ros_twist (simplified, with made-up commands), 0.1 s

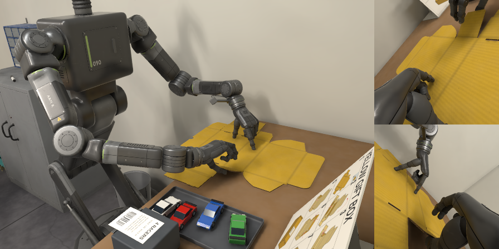R 560 41 845, 39 50 -77, 14 79 59, 43, tips 14 17 125, 24 74 125, 6 75 125, -10 40 67, -21 39 60. L 514 261 812, 1 -1 -100, -90 43 -2, 74, tips 15 15 122, 15 -106 124, 6 -43 75, -10 -40 66, -21 -39 60. Base. Camera 970 -730 1390, -54 73 -41, 82 57 -5

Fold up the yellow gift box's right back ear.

right_twist: {linear: {x: 0.001, y: 0.118, z: 0.059}, angular: {x: -0.41, y: 0.17, z: -0.13}}
right_gripper: {position: 0.042}
right_thumb: {thumb_x: 0.000, thumb_y: 0.000, thumb_z: 0.000}
right_index: {index_x: 0.000, index_y: 0.000, index_z: 0.000}
right_middle: {middle_x: 0.000, middle_y: 0.000, middle_z: 0.000}
right_ring: {ring_x: 0.000, ring_y: 0.000, ring_z: 0.000}
right_little: {little_x: 0.000, little_y: 0.000, little_z: 0.000}
left_twist: {linear: {x: -0.005, y: -0.003, z: 0.004}, angular: {x: 0.00, y: 0.00, z: 0.00}}
left_gripper: {position: 0.072}
left_thumb: {thumb_x: 0.000, thumb_y: 0.000, thumb_z: 0.000}
left_index: {index_x: 0.000, index_y: 0.000, index_z: 0.000}
left_middle: {middle_x: 0.000, middle_y: 0.000, middle_z: 0.000}
left_ring: {ring_x: 0.000, ring_y: 0.000, ring_z: 0.000}
left_little: {little_x: 0.000, little_y: 0.000, little_z: 0.000}
cmd_vel: {linear: {x: 0.000, y: 0.000}, angular: {z: 0.00}}
